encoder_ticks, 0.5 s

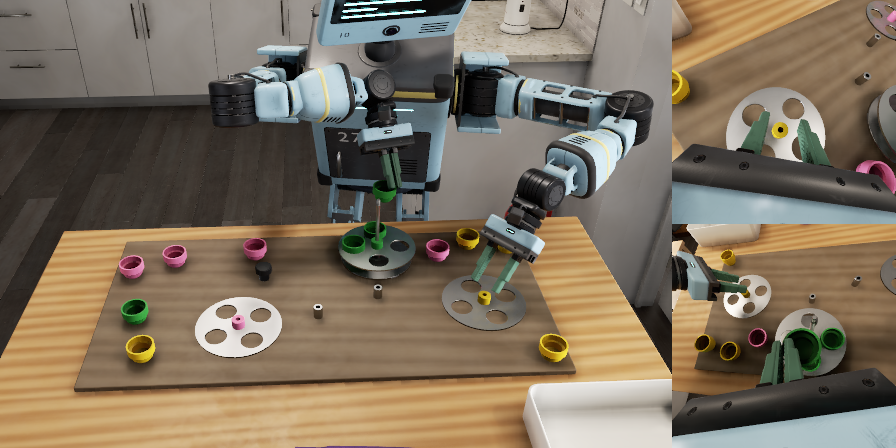R joints 134 10 -85 130 -114 91 98, 381 56 176, 61 26 -75, 40 -92 0, 4. L joints 130 67 -111 115 -96 38 10, 556 254 68, 50 -44 -74, -65 -76 1, 40. Torso joints 393. Base. Camera 1614 87 920, -82 -10 -57, -12 99 -1
3571,2156,1078,3529,746,3088,3166,4,3532,2805,789,3352,959,2480,2167,40,393,0,0,2048

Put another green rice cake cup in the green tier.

3495,2095,966,3423,615,3017,3156,0,3534,2806,790,3353,960,2480,2167,40,392,0,0,2048
